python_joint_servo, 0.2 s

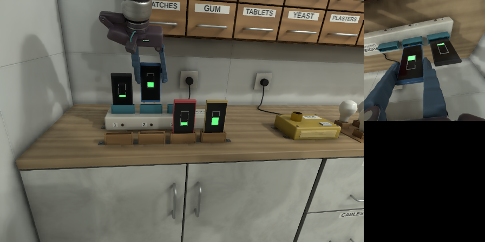R joints 17 27 -13 7 -22 19 64, 820 -103 1054, 33 -33 -89, 71 70 0, 74. Torso joints 416. Camera 264 410 1206, 54 -75 -38, -80 -60 5
arm.servo_j([0.294, 0.466, -0.222, 0.124, -0.381, 0.324, 1.120])
arm.gripper.move(0.074)
torso.move(0.416)

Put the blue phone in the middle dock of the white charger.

arm.servo_j([0.294, 0.465, -0.223, 0.127, -0.389, 0.320, 1.129])
arm.gripper.move(0.058)
